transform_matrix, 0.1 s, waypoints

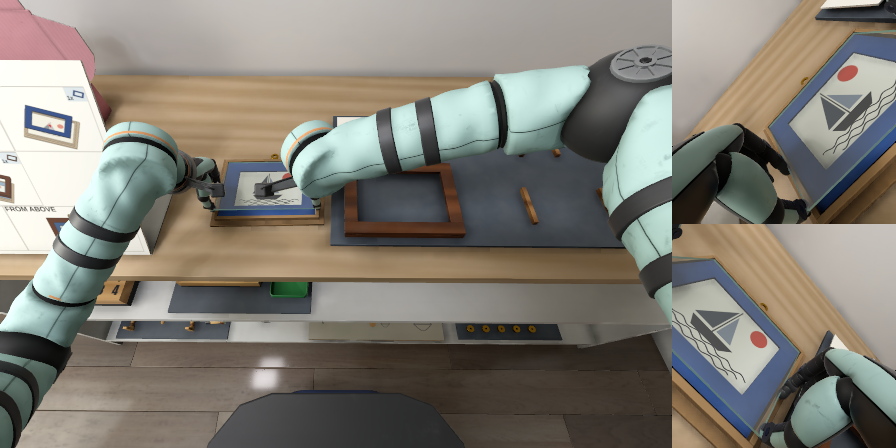R 527 37 790, -10 0 -99, 99 2 -10, 16, tips 11 20 104, 12 60 105, 5 36 61. L 523 225 790, -11 0 -99, -99 -2 11, 17, tips 11 -19 104, 13 -60 105, 5 -36 61. Base. Head 0 46. Camera 195 1 1254, 51 0 -86, 0 -100 0
right matrix: -0.017 0.995 -0.101 0.527 1.000 0.018 0.004 0.037 0.006 -0.101 -0.995 0.790; gripper: 0.016; thumb: 0.011 0.020 0.104; index: 0.012 0.060 0.105; middle: 0.005 0.036 0.061
left matrix: 0.021 -0.994 -0.106 0.523 -1.000 -0.022 0.004 0.225 -0.006 0.106 -0.994 0.790; gripper: 0.017; thumb: 0.011 -0.019 0.104; index: 0.013 -0.060 0.105; middle: 0.005 -0.036 0.061
base: 0.000 0.000 0.000
head: 0.000 0.798

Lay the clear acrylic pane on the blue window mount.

right matrix: 0.069 0.995 -0.076 0.527 0.998 -0.068 0.016 0.037 0.011 -0.077 -0.997 0.790; thumb: 0.014 0.019 0.104; index: 0.013 0.060 0.105
left matrix: 0.107 -0.991 -0.081 0.523 -0.994 -0.107 -0.006 0.225 -0.003 0.082 -0.997 0.790; thumb: 0.013 -0.018 0.104; middle: 0.005 -0.037 0.061
base: 0.000 0.001 0.000
head: 0.007 0.796
